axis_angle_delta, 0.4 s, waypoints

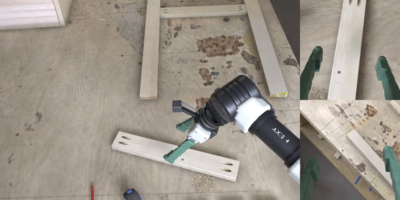R 422 3 293, 23 64 -73, 91 11 39, 124. L 609 654 74, 50 23 -84, 41 -91 0, 104. Camera 177 1112 920, 53 -45 -72, -70 -71 -7

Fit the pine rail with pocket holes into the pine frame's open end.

left position: 0.8 0.6 -3.3; rotation: -0.27 -0.13 0.96 0.8; gripper: 8.4
